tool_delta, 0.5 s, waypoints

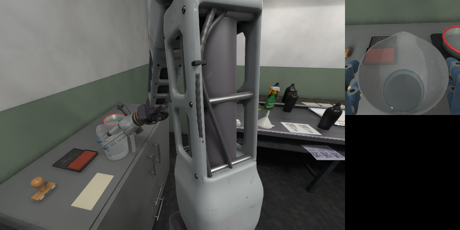R -257 343 467, -80 57 18, 22 0 98, 126, tips 18 -72 146, 18 73 147, -18 72 146, -18 -72 147. Base. Camera 466, 0 48 88, 100 0 0

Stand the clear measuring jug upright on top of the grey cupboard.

R510500428500499500500t500490496i500509495m500510496r500490495 B500500500
